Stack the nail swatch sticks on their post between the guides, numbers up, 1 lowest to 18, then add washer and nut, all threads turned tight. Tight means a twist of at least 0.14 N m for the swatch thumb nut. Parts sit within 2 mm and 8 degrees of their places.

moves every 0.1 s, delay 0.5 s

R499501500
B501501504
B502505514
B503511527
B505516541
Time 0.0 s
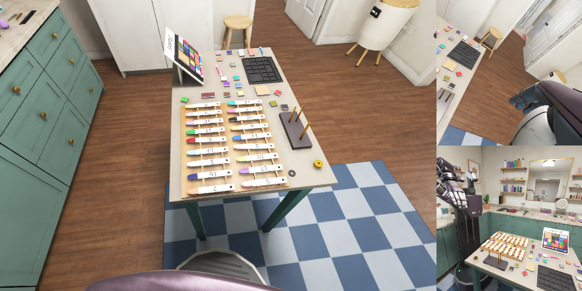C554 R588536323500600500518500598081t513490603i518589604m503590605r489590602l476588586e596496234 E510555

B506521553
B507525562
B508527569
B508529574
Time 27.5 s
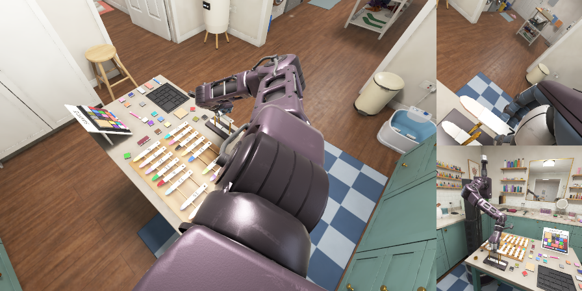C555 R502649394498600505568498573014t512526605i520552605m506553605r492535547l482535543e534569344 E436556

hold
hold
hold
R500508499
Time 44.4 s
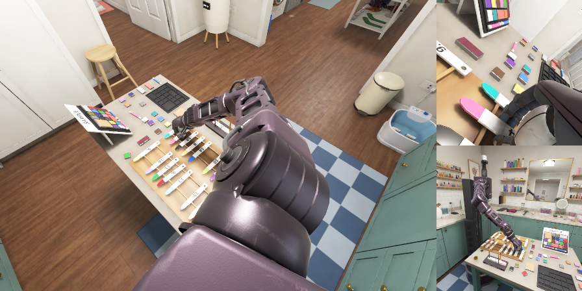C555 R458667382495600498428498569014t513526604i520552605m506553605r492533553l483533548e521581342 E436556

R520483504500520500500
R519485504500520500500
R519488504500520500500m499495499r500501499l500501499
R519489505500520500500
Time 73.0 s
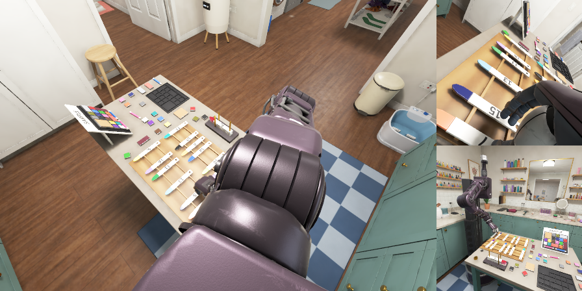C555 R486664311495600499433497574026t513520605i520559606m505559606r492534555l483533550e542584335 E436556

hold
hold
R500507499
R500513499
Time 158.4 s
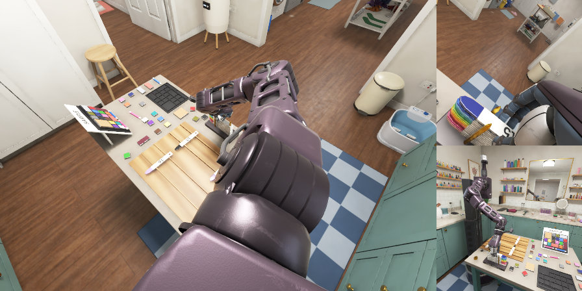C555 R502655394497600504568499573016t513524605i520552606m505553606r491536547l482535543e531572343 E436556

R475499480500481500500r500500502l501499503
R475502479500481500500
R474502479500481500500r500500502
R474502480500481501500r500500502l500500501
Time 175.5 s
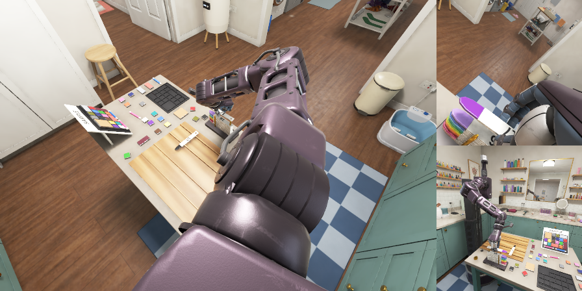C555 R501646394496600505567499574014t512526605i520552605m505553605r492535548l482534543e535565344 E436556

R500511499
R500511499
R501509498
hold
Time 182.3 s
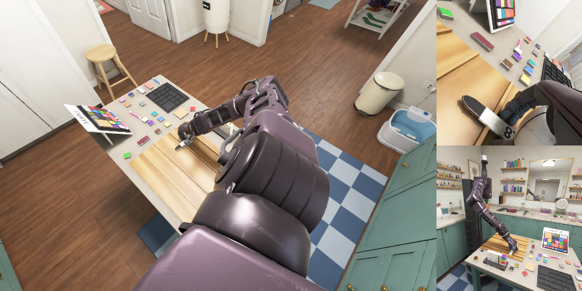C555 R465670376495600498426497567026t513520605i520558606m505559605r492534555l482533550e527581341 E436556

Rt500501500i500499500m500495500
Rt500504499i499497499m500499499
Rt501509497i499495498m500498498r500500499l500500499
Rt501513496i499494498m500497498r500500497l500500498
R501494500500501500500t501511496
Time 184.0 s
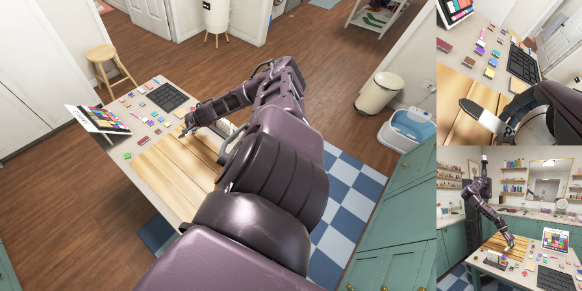C555 R472656380494600499452498588014t512526605i520552606m505553605r492534550l482533545e535569343 E436556

R516492507500520500500t502511497m500496499r500501499l500501499
R516495507500520500500
R516497508500520500500
R516499508500520500500
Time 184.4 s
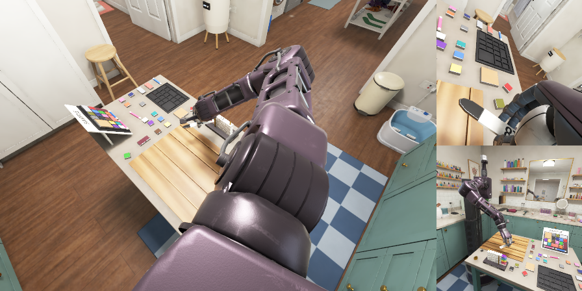C555 R478650383494600501476498597014t512526605i520552606m505553605r491535548l482534544e537564344 E436556

R516500507500520500500
R516500507500520500500
R516500507500520500500
R516500507500520500500
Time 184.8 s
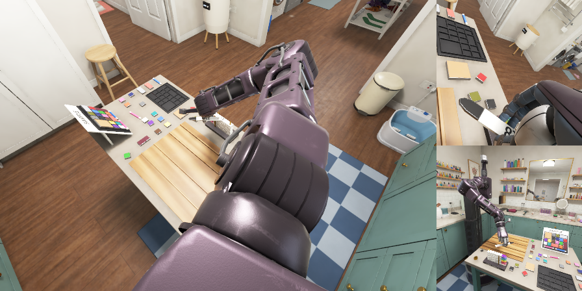C555 R486646387494600503508498600014t512526605i520552606m505553605r491535547l482535543e538562344 E436556

R517500507500520500500
R515501506500518500500
R512503505500515500500
R508503503500510500500
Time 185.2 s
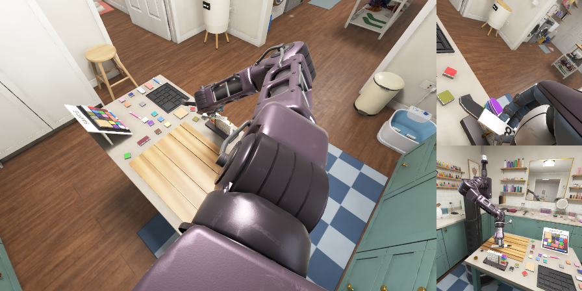C555 R493645390495600504536498593014t513526605i520552606m505553605r491536547l482535543e537563344 E436556

hold
R501501499500501500500
hold
hold
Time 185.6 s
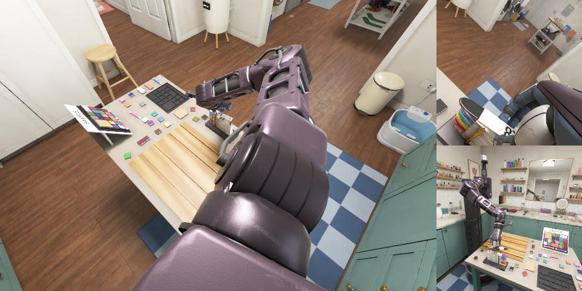C555 R499645393495600505561499579014t513526605i520552606m505553605r491536547l482535543e536565344 E436556

R499505499500502499500
R498509499500505499500
R498511499
R499511499
R501511499
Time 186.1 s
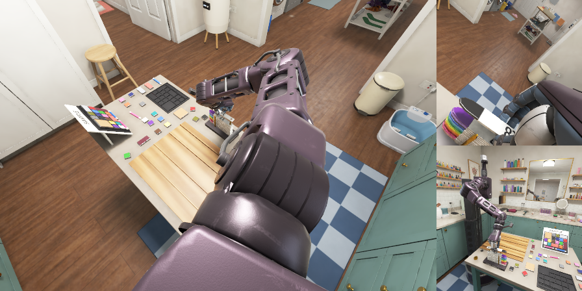C555 R501646394496600505568499574014t513526605i520552606m505553605r491536547l482535543e535566344 E436556

R501510499500500500500
R500507499
hold
hold
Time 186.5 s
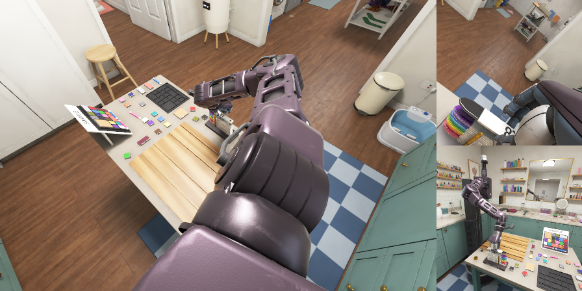C555 R501648394497600505571499571014t513526605i520552606m505553605r491536547l482535543e533569344 E436556

hold
Rt500505499i499497499m500498499
R500500499t500499500i500499500m500499500
R500499499t500498500i500502500m500502500
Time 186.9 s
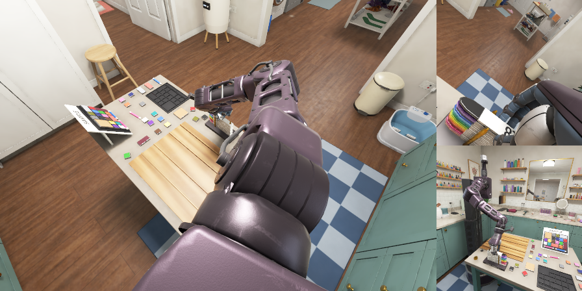C555 R501653394497600505571499570014t513526605i520552606m505553605r491536547l482535543e532572343 E436556

R500497499t500496500i500504500m500504500
R500484499497500498500t500493500i500508500m500508500r500500501l500500501
R500473499495500497500t500494500m500506500r500499505l501497503
R500478499t500497500i500504500m500502500r500499504l500499503
Rl500498505
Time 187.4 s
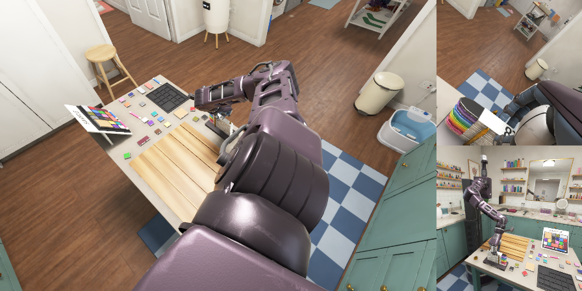C555 R501653394497600505571499570016t512525605i520553606m505554606r491536547l482535543e532572343 E436556

Ri500499500r500498503
Rl501499503
Rr500499503
R500500499t500499500i499501500
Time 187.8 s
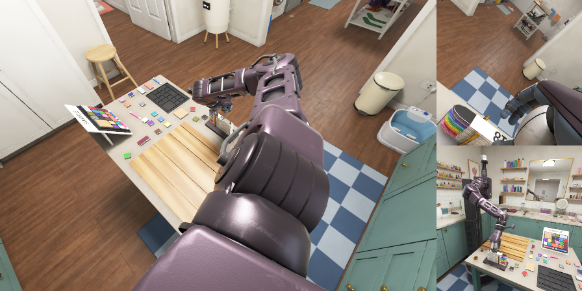C555 R501645394500600501571500570029t512519605i520560606m505561605r492535550l482534544e533569344 E436556

Rt500493501i498509501m499493495
Rt500483501i497519501m499481481
Rt500475499i495524499m500478466l500500501
Rt500477498i495520497m501485467r500501501
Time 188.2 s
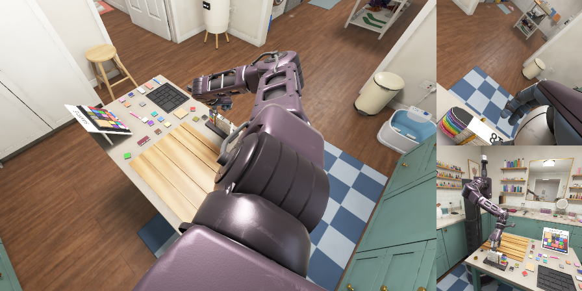C555 R501645394500600500571500570028t512519605i520560606m505559605r492533553l482532549e533567344 E436556

Ri496511497
Rm500500490
Ri499502499m500501495
hold
R501500498500499500500t500505501i499494501m500500498
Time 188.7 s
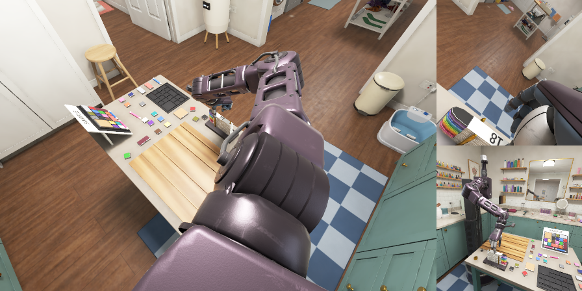C555 R501644394500600500571500570043t512504606i517578607m504541587r492533554l482532549e533567344 E436556

R503500494500495500500t501511498i500489495
R505500490500490500500t501516492i500488491
R508500486500485500500t500515487i500491488
R509501483500482500500t500511489i500492489
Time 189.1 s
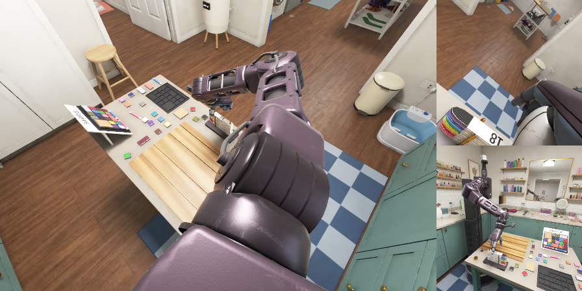C555 R501644394500600500571500570060t512490603i513588604m505537564r492534555l482532550e533567344 E436556

R510501481500480500500t500511494i501490494
R510500480500480500500t500501500i500499499
R510500480500480500500t500505499i501495499m500500498r500500498l500501498
R510500480499480500500t500501499i500499499m501500500r500500501l500501500
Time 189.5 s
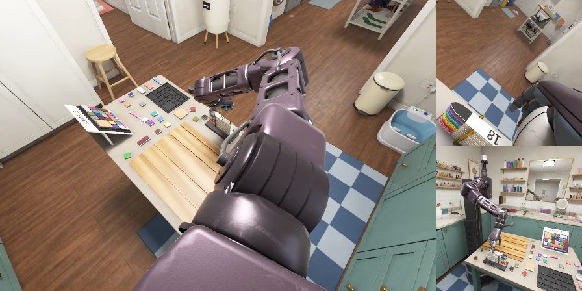C555 R502644392500600500566500575043t513500602i513575602m505537562r492534555l482532550e536565344 E436556

R510501481499481500500t500503498i501495498m500500499r500500499l500500499
R510501481500481500500t500502500i500498500m500500501r500500501l500500501
R510501480500480500500t500500499i500498500
R510500480500480500500t500502500i500496500m500500498r500500498l501500499
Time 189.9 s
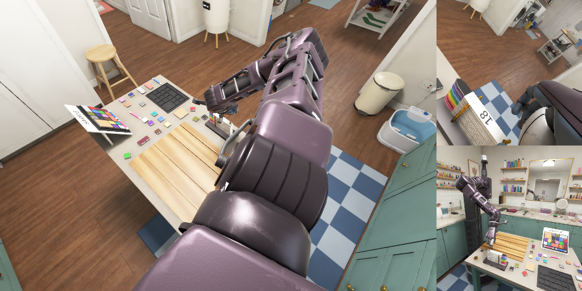C555 R506644385500600500543500590025t513514591i513565592m505537562r492534555l482532550e541555344 E436556

R510501481500480500500t500499500i500499500m500500501r500500501l501500500e506484496
R509501481500480500500t500502500i500497499m500500499r500500499l500500499
R509500481500480500500t501500500i500502500m500500502r500500501l500500501
R510502481500480500500m500500501r500500501
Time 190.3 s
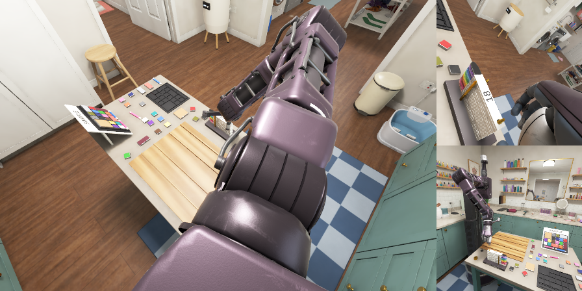C555 R510644378500600500516500599021t513516590i514562591m505537561r492534555l482533549e543546343 E436556

R510507481500480500500
R509514483500480500500
R508525485500481500500
R507536486500482500500
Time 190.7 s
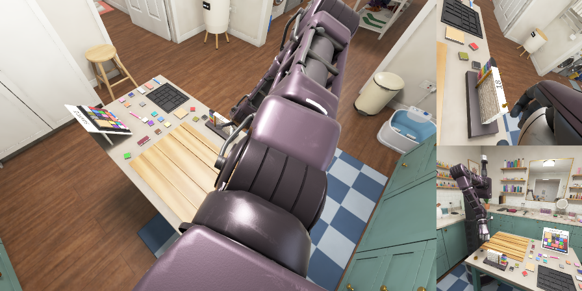C555 R514645370500600500487500599019t513516590i514560591m505537562r492534555l482533549e545541342 E436556

R505543487500483500500
R504544489500485500500
R504539491500487500500
R504531493500490500500
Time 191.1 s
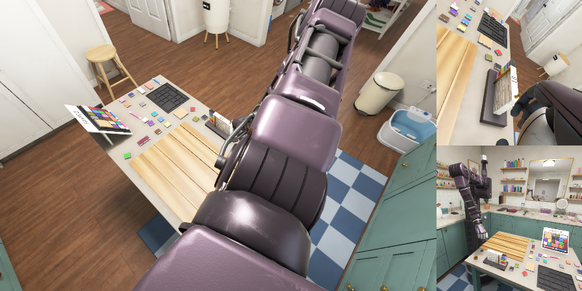C555 R518647363500600500460500591020t514517590i514562591m505537562r492534556l482533550e546541342 E436556

R502517495
R500506498500498500500
hold
hold
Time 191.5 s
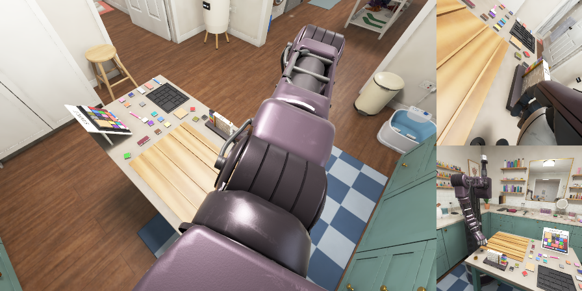C555 R520663358500600500439500579020t514517590i514562591m505537562r492534556l482533550e545555342 E436556

hold
hold
R500507499
R500513499
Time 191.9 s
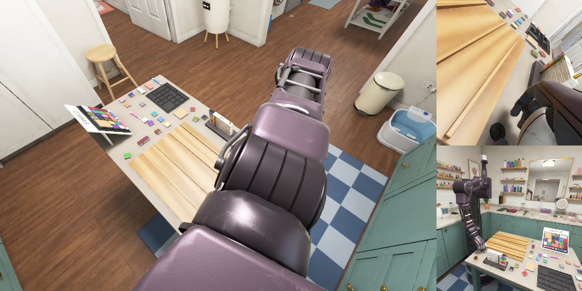C555 R521671356500600500431500573020t514517590i514562591m505537562r492534556l482533550e544563341 E436556

R500513499
R499509499
R499505499
hold
R500501499
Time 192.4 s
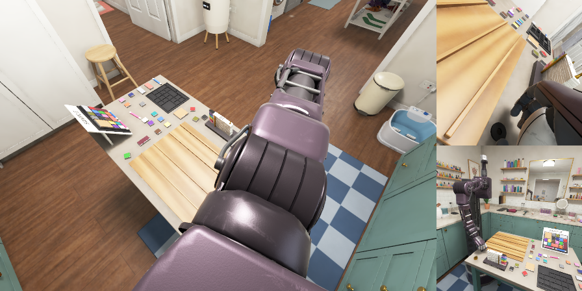C555 R521672356500600500431500573020t514517590i514562591m505537562r492534556l482533550e544564341 E436556

hold
hold
Rt500505500i500496500
hold
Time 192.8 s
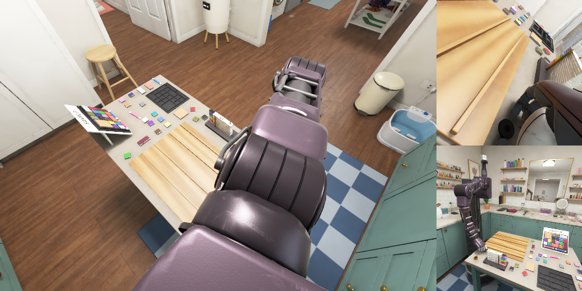C555 R521676356500600500431500573020t514517590i514562591m505537562r492534556l482533550e543568341 E436556

Ri500496500
Ri500496501
Rt500501500i500496501
Rt500498500i501496500
Rt500496500i501495500
Ri501495500
Ri500495500
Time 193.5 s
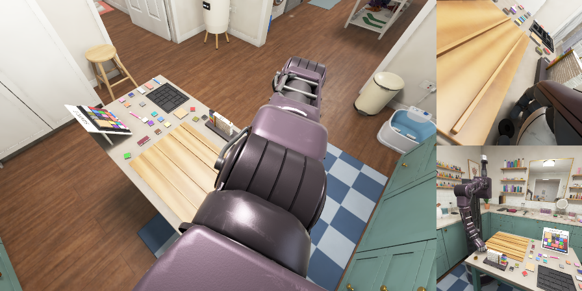C555 R521676356500600500431500573014t514521590i514558591m505537562r492534556l482533550e543568341 E436556

Ri500495500
Ri500495500
Ri501496500
Ri500499500
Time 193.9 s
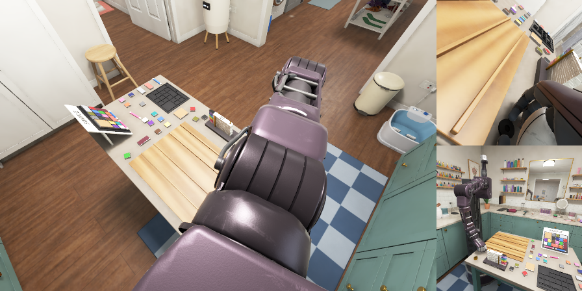C555 R521676356500600500431500573012t514520590i515554591m505537562r492534556l482533550e543568341 E436556

Rt500503500i500499499m500500499r500500499
Rt500505499i500497498m500500497r500500497l500500498
hold
R500499500i501495498m500500497l501500498
